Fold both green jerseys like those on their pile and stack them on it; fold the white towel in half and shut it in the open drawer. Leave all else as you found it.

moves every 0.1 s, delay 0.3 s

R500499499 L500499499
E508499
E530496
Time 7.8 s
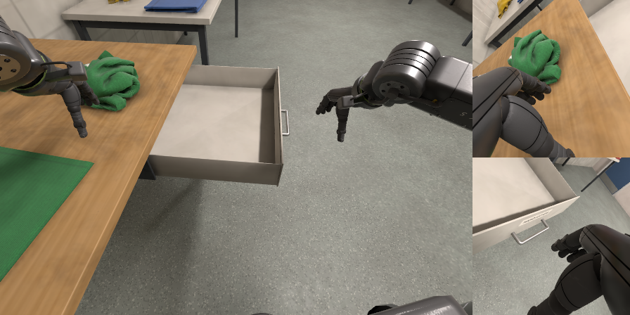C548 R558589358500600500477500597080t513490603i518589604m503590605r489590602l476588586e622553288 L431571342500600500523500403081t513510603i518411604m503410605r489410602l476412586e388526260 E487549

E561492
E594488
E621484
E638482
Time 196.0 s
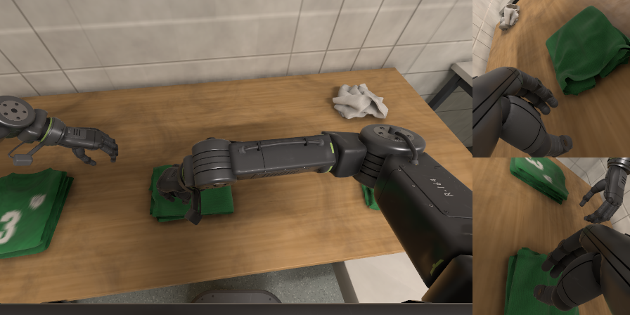C555 R472622309499600500406499533018t513524604i518555605m504555605r489555602l477557592e571582310 L414627338500600500405500468036t512485605i518436605m504436605r489435602l476435592e379560264 E500555

R525497501500503499500t500497500m500502500r500502500e522493496
R525497501500503500500i500502500m500503500r500502500l500503500
R524498501500503500500t500497500i500502500m500503500r500503500
R525498501500503500500i500503500m500503500r500503500l500503500
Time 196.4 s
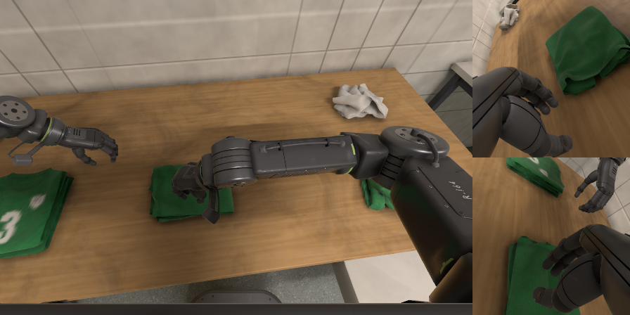C555 R480622310499600500407500537024t513521604i518558605m504558605r489558602l477560592e579581309 L414627338500600500405500468036t512485605i518436605m504436605r489435602l476435592e379560264 E500555

R525498501t500497500i500503500m500503500r500503500l500503500
R526498501500502500500
R526498502500503500500t500497500i500503500m500502500r500502500l500503500
R526498502t500497500m500502500r500502500
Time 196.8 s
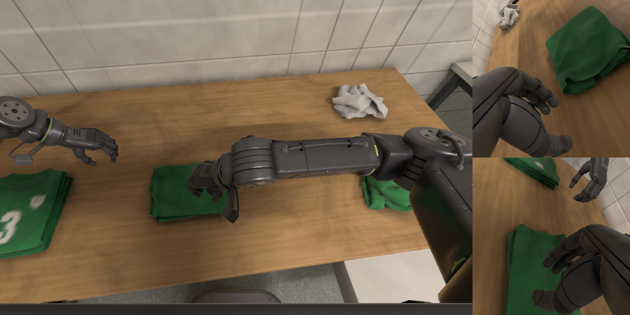C555 R489621311499600500409499540030t513518604i518561605m504561605r489561602l477563592e587580306 L414627338500600500405500468036t512485605i518436605m504436605r489435602l476435592e379560264 E500555

R524499502500502499500i500503500m500502500r500503500l500502500
R522499502500502499500t500497500m500502500l500502500
R518499502t500498500
R514499501m500501500
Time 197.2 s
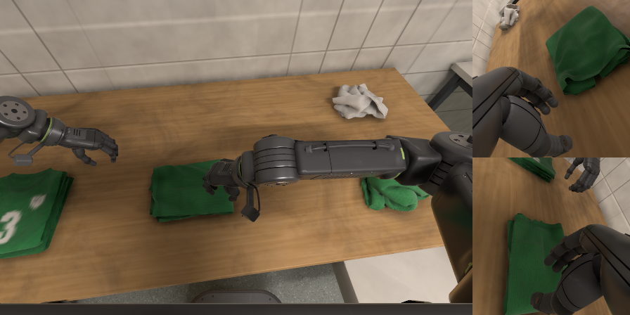C555 R497620312499600500410499543036t512515604i518564605m503564605r489564602l477566592e595579302 L414627338500600500405500468036t512485605i518436605m504436605r489435602l476435592e379560264 E500555

R509499500500501500500
hold
R502500499
hold
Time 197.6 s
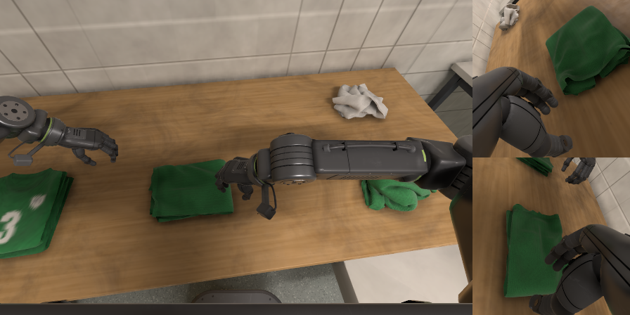C555 R503620312500600500410500544039t512513604i518565605m503565605r489566602l477568592e600577300 L414627338500600500405500468036t512485605i518436605m504436605r489435602l476435592e379560264 E500555

hold
R505499499 L506498498m500499500l500499500
R510497498500501500500i500501500m500501500r500501500 L512497498500501501500t500502500i500499500r500499500l500498500
R517495498500502500500 L521496498
R522494498500503500500t500499500l500501500 L528495497500502501500t500502500i500498500m500498500r500498500l500498500
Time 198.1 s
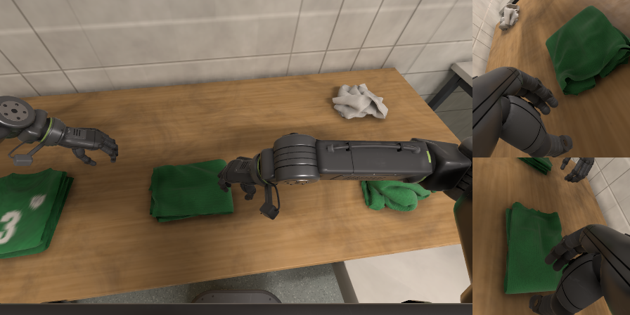C555 R504620313500600500411500545040t512513604i518565605m503565605r489566602l477568592e600577299 L414627338500600500405500468036t512485605i518436605m504436605r489435602l476435592e379560264 E500555

R526493498500504500500 L533495497500502501500
R528493498500504500500i500501500m500501500r500501500e524487483 L537495497500503502500t500502500i500498500m500497500r500498500l500498500
R529492498500504500500 L539496496500503502500i500498500
R529492499500505500500t500499500r500501500l500501500 L539497496499503502500t500502500i500498500r500498500l500498500
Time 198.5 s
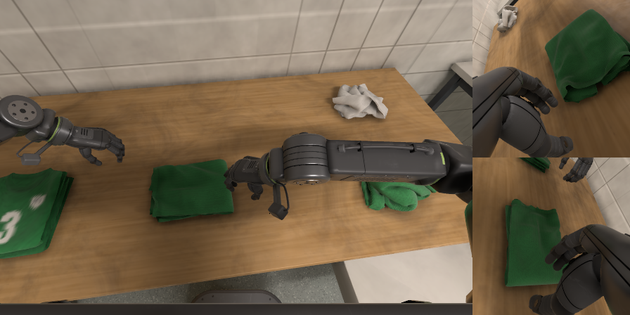C555 R509619312500600500412500547041t512513604i518566605m503566605r489566602l477568592e606575295 L421626338499600500405499470039t512487605i518435605m503435605r489434602l476432592e380560266 E500555

R529492499500505500500 L539498496499503502500t500502500i500498500m500499500
R529493498500505500500i500501500m500501500r500501500 L539498496499503502500t500503500i500498500m500498500r500498500l500498500e509500519
R528493499500504500500 L539498496500503502500i500498500r500498500e510499520
R528494499500504500500t500499500i500501500l500501500 L538498496500502502500i500498500m500498500r500498500l501498500
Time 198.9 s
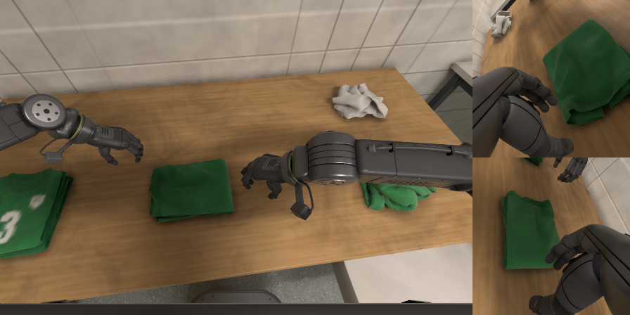C555 R519616312500600500415500552042t512512604i518567605m503567605r489567602l477569592e615570288 L434625337496600499404496473043t512488605i518433605m503432605r489432602l476430592e381561271 E500555

R527494499499504500500 L538499496500502502500t501502500i500498500m500498500r500498500
R527494499499505500500 L538499496500502503500t501502500i500498500m500498500r500498500l500498500
R527493499500505499500 L540500496499503503500
R526493500500505499500 L542502495499503504500t500502500i500498500m500498500r500498500l500498500
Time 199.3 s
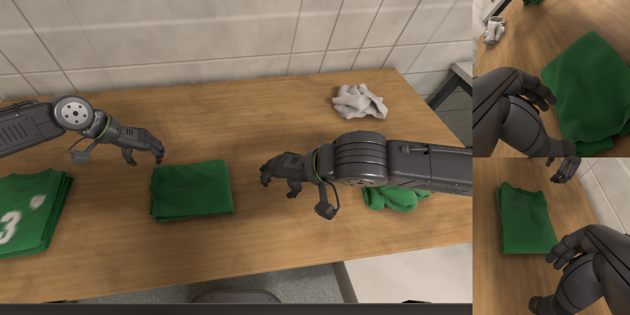C555 R529614312499600500417499556044t512511604i518568605m503568605r489568602l477570592e622566279 L447625336493600499403493476048t512491605i518431605m503430605r489430602l477428592e385561277 E500555

R526494500500505500500 L544504495499503504500e523503530
R527494500500505500500 L546506495500502504500t500502500i500498500m500498500r500498500l500499500e527502532
R527494499500505500500 L547508495499502505500
R526493499500505500500 L547510494499502505500t500502500i500498500m500498500r500498500l500499500
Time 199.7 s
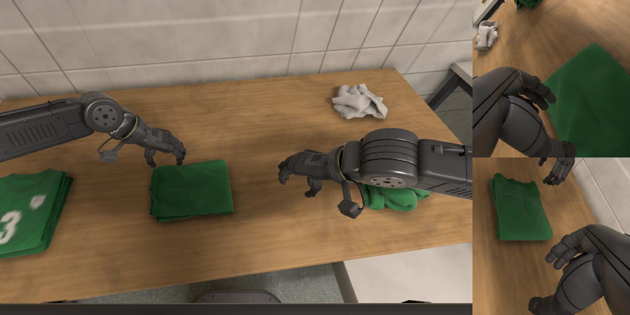C555 R537612312500600500421500561044t512511604i518568605m503568605r489568602l477570592e626563272 L459625336489599498403489479051t513492605i518429605m503429605r489429602l477426592e389562284 E500555

R525494500500505500500 L545512495499503505500
R524494500500505500500 L542514495500503505500t500502500i500498500m500498500r500498500l500498499
R523495500500505499500 L537515495500502504500
R522496500500505499500 L531517496500501503500t500502500r500498500l500498499
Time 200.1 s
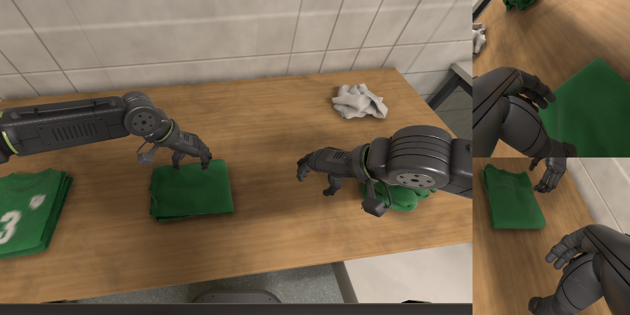C555 R547610313499600500425500566044t512511604i518568605m503568605r489568602l477570592e631558260 L477629334482598497403482482055t513494605i518427605m503427605r489426602l477425592e402564298 E500555

R520497501500505500500 L522517497500501502500m500499500
R518497501500504500500 L514519498500501502500e518507509
R516498501500503500500 L507523498
R514499501500503500500 L503527498
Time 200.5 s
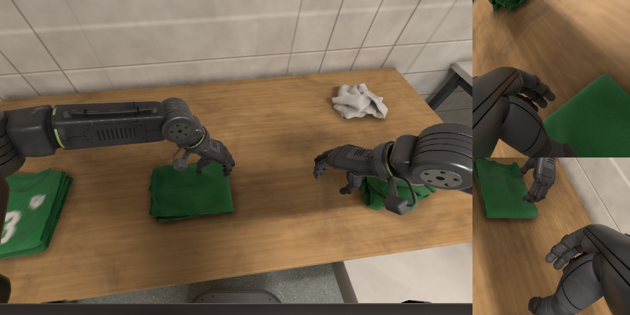C555 R554608313500600500428500570044t512511604i518568605m503568605r489568602l477570592e632556254 L488634333477597496404477485058t513496605i518425605m503425605r489425602l477426592e410566304 E500555

R511499501 L500531498
R509499501500502499500 L499532499
R507499500500502499500 L498528499
R505500500 L499522499
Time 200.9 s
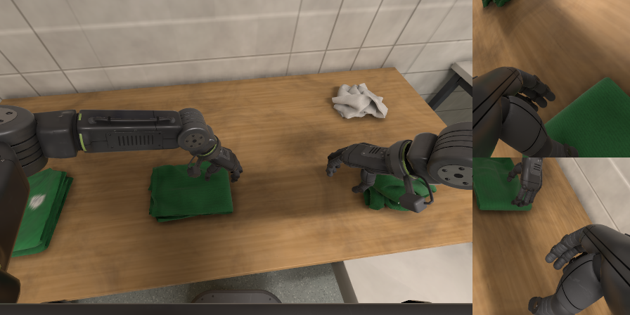C555 R561608314499600500432500573044t512511604i518568605m503568605r489568602l477570592e633553249 L492641333475597496404475486059t513497605i518425605m503425605r489424602l478426592e415570306 E500555

L499513499
hold
hold
R499499499 Li499499500
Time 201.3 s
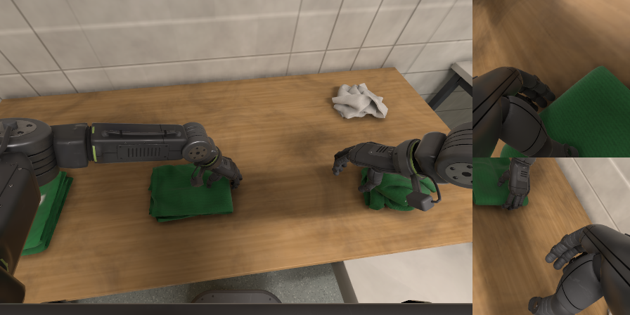C555 R564608314500600500433500575044t512511604i518568605m503568605r489568602l477570592e633553246 L492652333475597496404475486059t513497605i518425605m503425605r489424602l478426592e418576305 E500555

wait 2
Li499498500m500499500
hold
R498499499
hold
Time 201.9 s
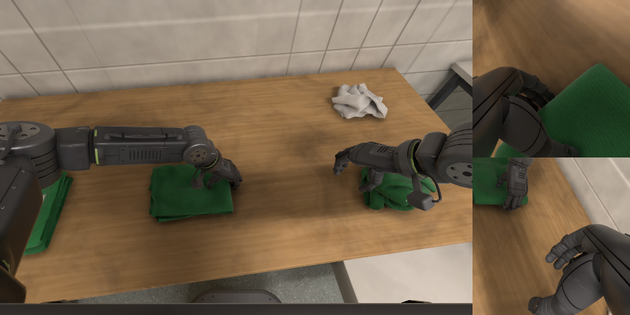C555 R564608315500600500433500575044t512511604i518568605m503568605r489568602l477570592e633553247 L492653333476597496404476486059t513497605i518425605m503425605r489424602l478426592e418576305 E500555

Lm500499501
hold
Li500498501
hold
Lm500498500
Li500498500m500500499r500503500l499500500
L497501498t500492500i500503499m500503499r500505500l499502500
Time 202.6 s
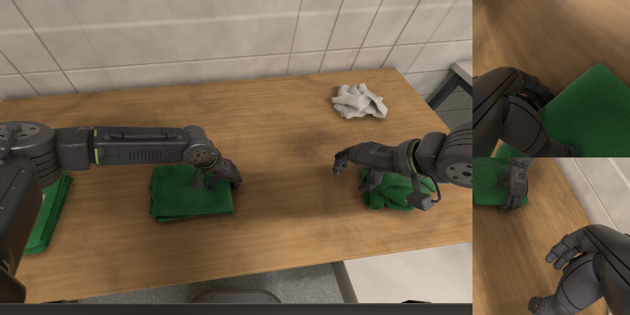C555 R564608315500600500433500575044t512511604i518568605m503568605r489568602l477570592e633553247 L492653333476597496404476486059t513497605i517425606m503425606r489424602l478426592e418576305 E500555

L497501498500500502500t501483499i500507499m500506499
L496501498t502472496i500514499m500508499l500500499
L496500499500500503500t502475495i500515499m500510499r500506500l500502499
Lt499510500i500499500m500500501r500501500l499497499
L497499499499500502500t498520502i500495500m500499501r500501500l499498499
